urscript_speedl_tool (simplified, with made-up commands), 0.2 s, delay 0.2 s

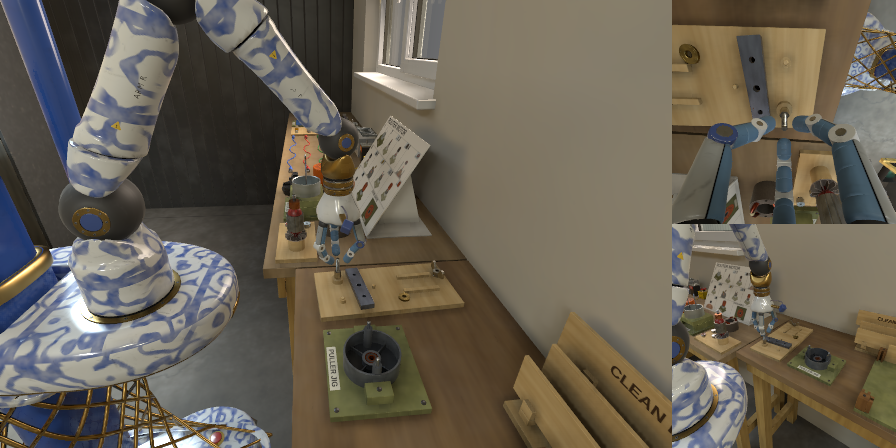R 6 397 618, 0 100 0, -94 0 34, 24, tips 0 -20 147, 17 10 146, -17 10 146. Base. Camera 479, 0 46 89, 100 0 0

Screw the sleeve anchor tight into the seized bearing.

speedl(in_tool([-0.002, -0.001, 0.002, -0.01, 0.01, 0.00]), a=5)
rq_move(212)
set_thumb([0.000, 0.000, 0.000])
set_index([0.000, 0.000, 0.000])
set_middle([0.000, 0.000, 0.000])
set_base([0.000, 0.000, 0.00])
